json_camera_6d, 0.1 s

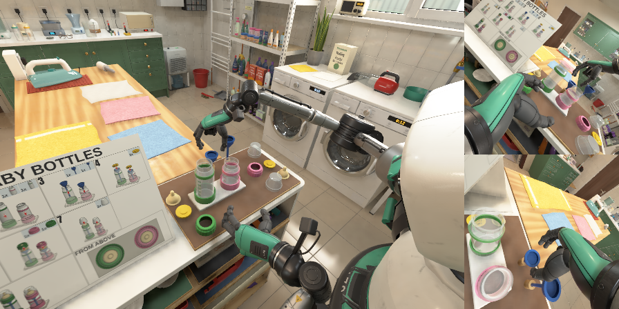R -68 -28 728, -7 79 61, -99 -14 7, 57, tips 15 11 125, 24 82 125, 6 83 126, -10 40 66, -22 39 60. L 39 152 564, -4 -31 95, 100 4 5, 70, tips 15 -4 125, 24 -89 126, 6 -90 126, -10 -40 66, -21 -39 60. Base. Camera 1420, 6 -79 -61
{"right": {"position": [-0.068, -0.028, 0.728], "rotation": [-0.143, 0.594, -0.792, -0.987, -0.141, 0.073], "gripper": 0.057, "thumb": [0.015, 0.011, 0.125], "index": [0.024, 0.082, 0.125], "middle": [0.006, 0.083, 0.126], "ring": [-0.010, 0.040, 0.066], "little": [-0.022, 0.039, 0.060]}, "left": {"position": [0.039, 0.152, 0.564], "rotation": [0.054, -0.950, -0.308, 0.998, 0.040, 0.051], "gripper": 0.070, "thumb": [0.015, -0.004, 0.125], "index": [0.024, -0.089, 0.126], "middle": [0.006, -0.090, 0.126], "ring": [-0.010, -0.040, 0.066], "little": [-0.021, -0.039, 0.060]}, "base": [0.000, 0.000, 0.000]}

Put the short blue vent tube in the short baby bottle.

{"right": {"position": [-0.069, -0.009, 0.739], "rotation": [-0.144, 0.593, -0.792, -0.987, -0.140, 0.074], "gripper": 0.057, "thumb": [0.015, 0.011, 0.125], "index": [0.024, 0.083, 0.125], "middle": [0.006, 0.083, 0.126], "ring": [-0.010, 0.040, 0.065], "little": [-0.021, 0.039, 0.060]}, "left": {"position": [0.039, 0.152, 0.564], "rotation": [0.054, -0.950, -0.308, 0.998, 0.040, 0.051], "gripper": 0.071, "thumb": [0.015, -0.004, 0.125], "index": [0.024, -0.089, 0.126], "middle": [0.006, -0.090, 0.126], "ring": [-0.010, -0.040, 0.066], "little": [-0.021, -0.039, 0.060]}, "base": [0.000, 0.000, 0.000]}
